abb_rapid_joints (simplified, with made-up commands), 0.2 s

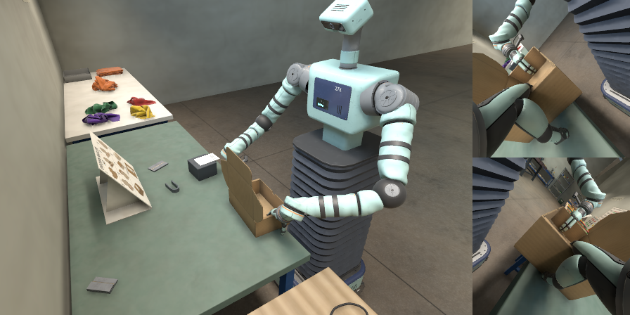R joints 20 28 -28 82 95 -78 -47, 404 -133 798, 1 12 -99, 8 99 12, 14, tips 13 34 103, 18 56 105, 4 65 104. L joints 33 36 -49 81 101 -67 -46, 407 122 800, 0 -2 -100, 2 100 -2, 48, tips 13 -9 104, 17 -70 105, 3 -70 105. Torso joints 337. Base. Camera 907 751 1576, -41 -77 -50, -87 49 -4
T_ROB_R: MoveAbsJ [20.2,28.0,-27.9,82.4,95.5,-78.1,-47.3], v10, fine, tool0;
T_ROB_R: g_MoveTo 13.6;
T_ROB_R: Set_thumb [12.5,34.3,103.0];
T_ROB_R: Set_index [17.7,56.1,105.0];
T_ROB_R: Set_middle [3.6,64.9,104.5];
T_ROB_L: MoveAbsJ [32.7,36.4,-48.9,81.4,100.8,-67.4,-46.2], v10, fine, tool0;
T_ROB_L: g_MoveTo 48.5;
T_ROB_L: Set_thumb [12.6,-8.9,103.9];
T_ROB_L: Set_index [17.4,-69.7,105.3];
T_ROB_L: Set_middle [3.3,-70.3,104.9];
Set_torso [336.9];
Set_base [0.0,0.0,0.0];

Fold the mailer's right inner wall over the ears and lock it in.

T_ROB_R: MoveAbsJ [21.1,28.2,-29.6,82.2,92.0,-78.6,-44.4], v40, fine, tool0;
T_ROB_R: g_MoveTo 18.0;
T_ROB_R: Set_thumb [12.6,31.9,103.0];
T_ROB_R: Set_index [17.7,57.1,105.0];
T_ROB_R: Set_middle [3.6,67.9,104.5];
T_ROB_L: MoveAbsJ [32.7,35.9,-49.4,80.2,100.2,-67.4,-46.7], v30, fine, tool0;
T_ROB_L: g_MoveTo 48.6;
T_ROB_L: Set_thumb [12.6,-8.8,103.9];
T_ROB_L: Set_index [17.4,-70.0,105.2];
T_ROB_L: Set_middle [3.4,-71.0,104.8];
Set_torso [336.1];
Set_base [0.0,0.1,0.0];
